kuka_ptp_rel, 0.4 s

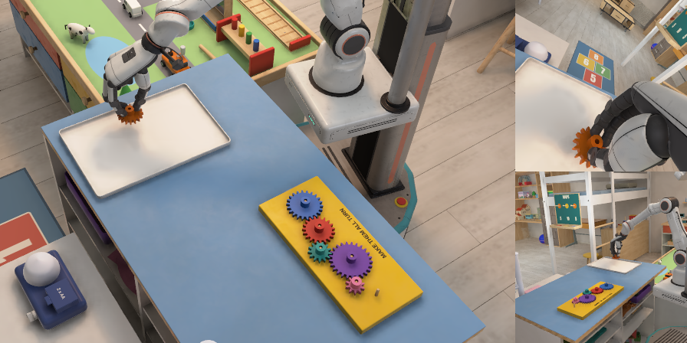R joints 1 15 105 -11 27 -1, 699 0 82, -1 0 -100, 100 -7 -1, 13, tips 22 51 176, 34 88 178, 9 82 177, -14 61 79, -31 59 72. Torso joints 377. Camera 949 1374 1455, -28 -58 -77, -93 37 5

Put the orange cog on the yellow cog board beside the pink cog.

PTP_REL {A1 -5.77, A2 -4.55, A3 4.47, A4 -7.60, A5 0.83, A6 10.63}
GRIP(0.0)
